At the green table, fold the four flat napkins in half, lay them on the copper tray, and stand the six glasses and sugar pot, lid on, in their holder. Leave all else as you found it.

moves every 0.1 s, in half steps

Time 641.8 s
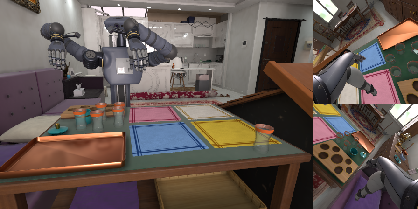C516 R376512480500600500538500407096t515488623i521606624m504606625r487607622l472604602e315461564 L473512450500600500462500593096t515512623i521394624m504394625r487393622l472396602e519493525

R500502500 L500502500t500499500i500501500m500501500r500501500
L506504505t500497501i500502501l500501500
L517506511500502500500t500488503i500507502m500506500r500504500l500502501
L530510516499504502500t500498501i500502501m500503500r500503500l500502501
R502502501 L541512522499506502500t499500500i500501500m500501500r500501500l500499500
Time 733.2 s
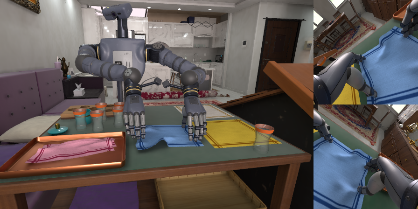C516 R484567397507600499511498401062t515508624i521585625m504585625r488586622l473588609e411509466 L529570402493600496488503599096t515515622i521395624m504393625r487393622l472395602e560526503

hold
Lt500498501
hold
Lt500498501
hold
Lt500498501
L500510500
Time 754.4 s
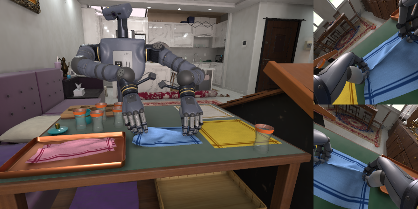C516 R487564395525597501512498401000t516546622i521558625m504555624r488552621l473554609e406511465 L526570401496600497489502599000t516457621i521443624m504443623r488444622l472442609e558526501

Li500507498m500502500l501502500
L502510501t501490496i500508498r500502500
Lm500503500
Ll500501500
Lt501489495i499509497r500501500l500501500
Lm500503499
Lt501488495r500501500l500501500
L500510503
Li500509497
hold
hold
Lr500501500l500501500
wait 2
R501500498 L500508503
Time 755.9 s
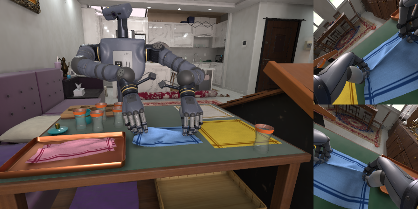C516 R487564395525597501512498401000t516546622i521558625m504555624r488552621l473554609e406511465 L526570401496600497488503599000t515457622i521444625m504445624r488448622l473446609e558526501

L500504503502500501500
R500498500499500502500 L502500501500500503500
R499496502 L502494501500500503500
R499492502497500500500 L502486501499500504500
R499492502 L500484500498500506500
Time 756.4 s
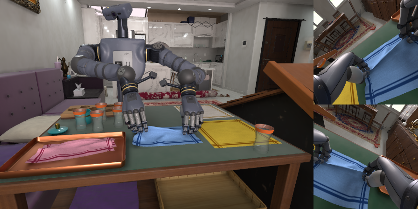C516 R487563395524597500512497401000t515546622i521558625m504555624r488552621l473554609e405511465 L526568401493600497488502599000t515457622i521444625m504445624r488448622l473446609e559526501

R499492502 L500484500
R499492502499500502500 L503484500499500504500
R499492502 L503486500498500506500
R500492503497500500500 L502488501
R502492501 L502488501499500504500
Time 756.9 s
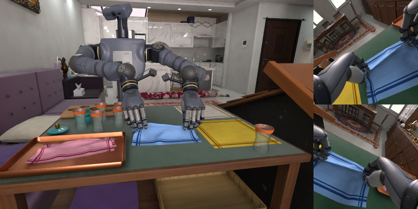C516 R487560395523597499512496401000t515546622i521558625m504555624r488552621l473554609e404509465 L527564401489599495488503599000t515457622i521444625m504445624r488448622l473446609e560525502

R500496500 L500488500499500504500
R499498502 L500492500498500503500
R499498502499500502500 L500494500
hold
hold
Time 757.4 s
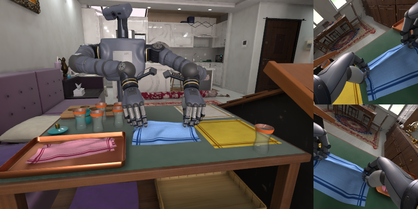C516 R487559395523597498512495401000t515546622i521558625m504555624r488552621l473554609e404509464 L527561401486599494488504599000t515457622i521444625m504445624r488448622l473446609e561524503

hold
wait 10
R500496500 L500496500
R502488501497502500500e497484498 L500490500497500500500
R500482503494502501500e494480495 L500482503494500501500
R499478502494500501500e491482495 L500476503494500501500
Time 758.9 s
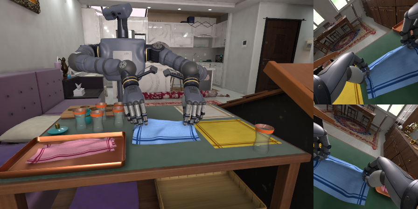C516 R487557396523597496511493401000t515546622i521558625m504555624r488552621l473554609e403507464 L526559401486599493488506599000t515457622i521444625m504445624r488448622l473446609e561524503

R499472502494500501500e491480495 L500470500494500501500
R500468500493500499500 L500468500492502501500
R500468500492500501500 L499466502492500501500
R500468503492500501500 L500466503493500499500
R500468503492500501500 L500466500493500499500
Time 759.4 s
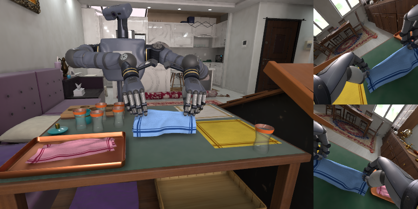C516 R487548396522597489511487402000t515546622i521558625m504555624r488552621l473554609e401503463 L526550401486598486488512599000t515457622i521444625m504445624r488448622l473446609e563522505

R497468500492500501500 L497468500490500500500
R494470498492500501500 L496468499490500500500
R492472497492502501500 L492468497492500501500
R489472494490502500500 L488470493490500500500
R482472491489500501500 L480472489487500500500
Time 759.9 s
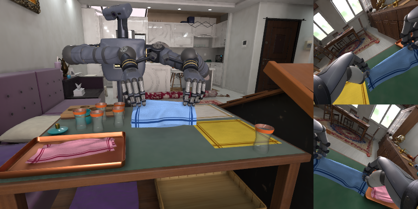C516 R485538395521596480511477403000t515546622i521558625m504555624r488552621l473554609e398499462 L525539400486596476489522597000t515457622i521444625m504445624r488448622l473446609e564520505

R468474480484498500500e468482495 L468474482486500499500
R456478472483498499500e454484497 L454476474481500498500
R448486469484498498500e451492497 L445486469481498498500
R446494465484498498500 L445494467484498498500
R445498464484498498500 L446498465484498498500e466508468
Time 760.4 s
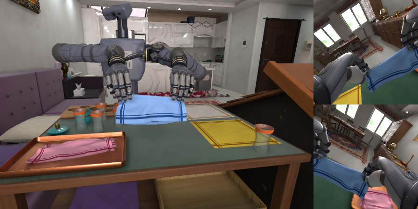C516 R473532386523591466512463408000t515545622i521557625m504555624r488552621l473554609e387497461 L513534392488592462488537592000t515457622i521444625m504445624r488448622l473446609e558523499

R446498465484498498500 L445498467484498498500
R446498465484498498500 L444496468484498498500
R446498465484498498500 L444498468484498498500
R445500464484500498500 L445500467484498498500
R445500464484500498500e465508505 L448500466484498498500
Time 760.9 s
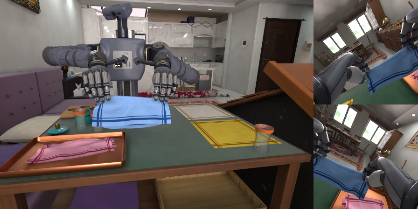C516 R458531376525585453512449415000t515545622i521557625m504555624r488552621l473554609e375501463 L498532382491585448488551585000t515457622i521444625m504445624r488448622l473446609e546527490

R446502465484498498500e463506509 L448502466483498499500
R446504465484498498500 L445504467483498499500
R446508465486500499500 L446508468484498498500
R448510466486500499500 L449512467487500497500
R450512466487500497500 L449514467487500497500
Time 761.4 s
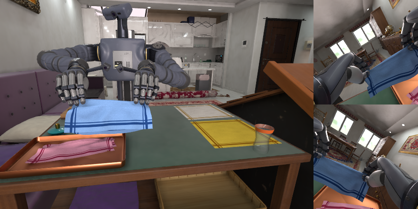C516 R445531366527577442512438422000t515545622i521557625m504555624r488552621l473554609e366506465 L485533373493577437488562577000t515457622i521444625m504445624r488448622l473446609e532532484

R450514466487500497500 L449516467486500499500e449504480
R452516467487500497500 L451518469486500499500
R452518467487500497500 L452518467487500497500
R452518467487500497500 L452520467488500498500
R452518467487500497500 L452518467487500500500
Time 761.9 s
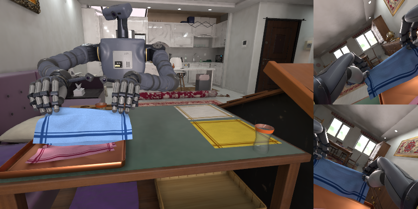C516 R432535357529569434511429431000t515545622i521557625m504555624r488552621l473554609e364515468 L471537363494569428489571569000t515457622i521444625m504445624r488448622l473446609e516534480

R457516471488500498500e507530508 L457516471488500498500
R463514476488500498500e511528506 L463514476490500497500
R472510480491500498500e513526506 L472510480491500498500
R481510485493502499500e515522504 L480508487493500499500
R489506491e507510501 L491506493
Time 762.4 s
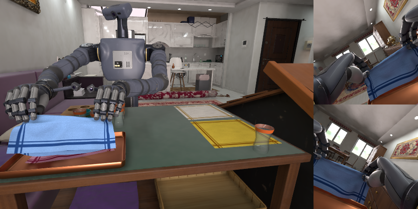C516 R421538349529561427510422438000t515545622i521557625m504555624r488552621l473554609e367524470 L460540356495562421490578562000t515457622i521444625m504445624r488448622l473446609e503533477

L497504498
R500500500500500500500i500489496
hold
R500502500
Rr500499500
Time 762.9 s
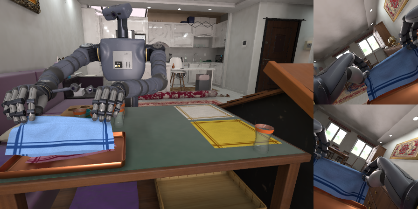C516 R420538349529561427510422439000t516545622i521557625m504555624r488552621l473554609e368525470 L460540355495561421490578562000t515457622i521444625m504445624r488448622l473446609e502533477

Rl500499500
hold
hold
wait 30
R501506498 L500506500
R500512497 L500510497502500501500
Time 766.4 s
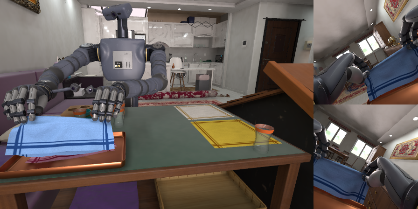C516 R420538349529561426510422439000t516545622i522557625m504555624r488551621l473553609e368525470 L460540355495561421490578562000t515457622i521444625m504445624r488448622l473446609e502533477

R501518496503500500500 L501512496
R501520496 L501514496503498500500
R499522494503500502500 L501520496503498500500
R501526496 L501520496503500500500
R501526496503498500500 L501520496504500501500
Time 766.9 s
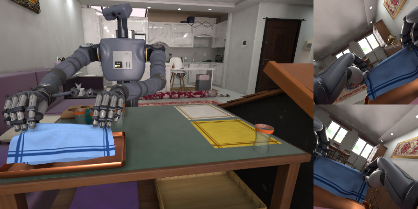C516 R420543348529563428510423437000t516545622i522557625m504555624r488551621l473553609e371527470 L460545354496563423490577564000t515457622i521444625m504445624r488448622l473446609e500533477

R501528498504500501500 L498520499
R500524503504500501500 L498520506504500501500
R498520509507500501500 L498518512507500501500
R498516516507500501500 L499514514507500501500
R495512519506500502500 L497512520506500502500
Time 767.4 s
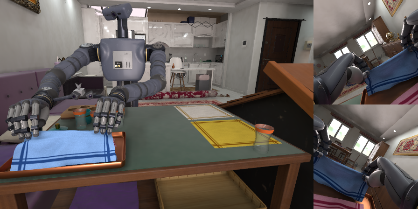C516 R420549350529567432511427433000t516546622i522557625m504555624r488551621l473553609e369526470 L460549356495567426489573567000t515457622i521444625m504445624r488448622l473446609e500535478

R495514522507500501500 L497512523506498502500
R495510522507500501500 L498512522509500502500
R498512522509500502500 L497510520509500502500
R498512522509500502500 L495512522507500501500e516502502
R497512520509498502500 L497512520507500501500
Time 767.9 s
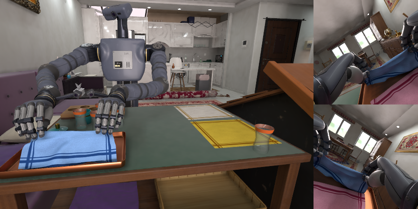C516 R419552356528572437512432428000t516546622i522557625m504555624r488551621l473553609e361521471 L458552363494572431488568572000t515457622i521444625m504445624r488448622l473446609e504538480

R495514522509498502500 L497510520509500502500
R495512522509500502500 L495512522510500500500
R497512520509500502500 L497514520510500500500
R497512520507500501500 L497514520507500501500
R497514520507500501500 L498514522506500502500
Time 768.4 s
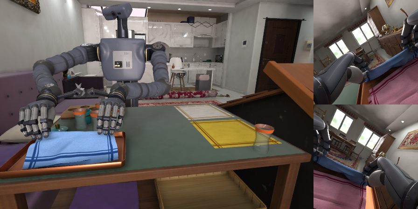C516 R418555362527577443513438423000t516546622i522557625m504555624r488551621l473553609e355517471 L458555369494578437487562578000t515457622i521444625m504445624r488448622l473446609e507541482

R498514522507500501500 L497514520506500502500
R497512520506500502500 L498512519507500501500
R496512518504500501500 L496512518
R499512514504500501500 L498512516504500501500
R498510512504500501500 L498510512
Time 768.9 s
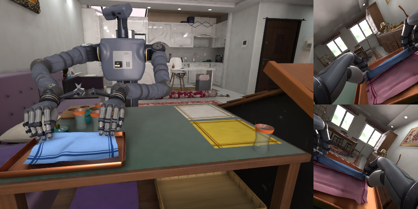C516 R417558368526581447513443419000t516546622i522557625m504555624r488551621l473553609e352515473 L457558374493581441486557581000t515457622i521444625m504445624r488448622l473446609e509543484

R498506509e493484499 L499508507503500500500
R499504504 L499506504
hold
hold
hold
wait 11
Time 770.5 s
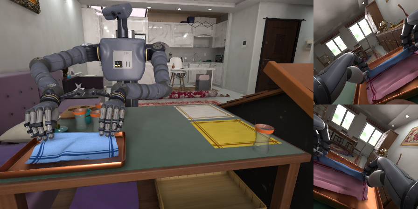C516 R417559369526581448514443419000t516546622i522557625m504555624r488551621l473553609e351514473 L456559375493581442486556581000t515457622i521444625m504445624r488448622l473446609e509544485

R500502503503500500500t501507497i499493497m500500499r499503501l499503500 L500500503t501493497i499506498m500499500r500497500l499497500
Rt500493500i499502499m500507500r499509501l499509500 L500500503502500501500t500505501i500497500m500493501r500492500l499490501
R499500502t499482502i499509500m500512501r500516501l500511500 Lt500516503i500489501m500488502r500486500l500488500
R499500502t500479503i500511501m500512502r500513500l500512500 L500500500t500518503i500487501m500489502r500491499l500491500
R499500502i500509501m500507501r500509499l500508500 L499500502i500491501m500493501r500491500l501492499
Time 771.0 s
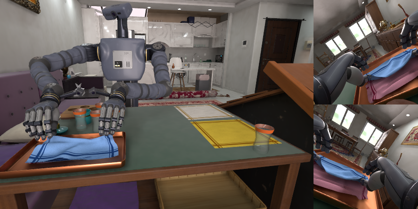C516 R417559369526582449514444418023t515528624i521567626m504567625r487567622l472566609e351513473 L456559376492582443486556582024t515472624i521433626m504433626r488436621l472434609e509544485

R500500503t500494501l500506500 L500500503500502500500r500495500
R500498503502500501500t500498500i500502500m500502500r500503500l500504500 L500500503i500499500l500496500
R499496504504500501500t500499500l500503500 L499496507504500501500t500502500i500499500m500499500r500497500l500497500
R497492510506500499500t500497500i500502500m500503500r500503500l500504500 L498492512506500502500i500498500m500498500l500497500
R496490518507500501500i500502500 L499488514507500501500t500503500i500497500m500497500r500497500l500497500
